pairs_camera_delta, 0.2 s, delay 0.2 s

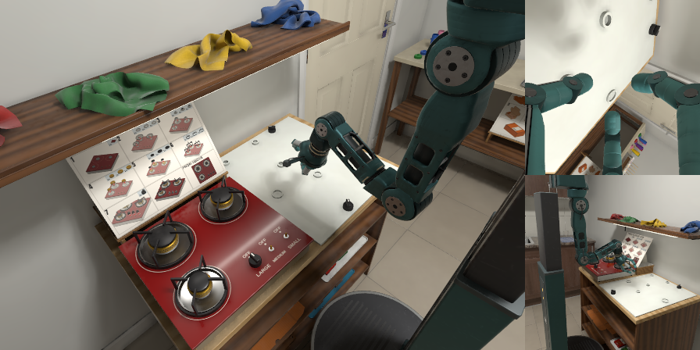R 146 -70 1072, -10 -3 99, 17 -98 -1, 46, tips 0 -32 152, 27 15 152, -27 15 152. Base. Camera 834, -6 -74 -67

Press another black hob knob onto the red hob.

position x=+70 y=+17 z=+7 rotation rx=-7.3 ry=+13.8 rz=+26.2 grip=+1 thumb thumb_x=+0 thumb_y=+0 thumb_z=+0 index index_x=+0 index_y=+0 index_z=+0 middle middle_x=+1 middle_y=-1 middle_z=-1 | base forward=+0 left=+0 turn_left=+0.0
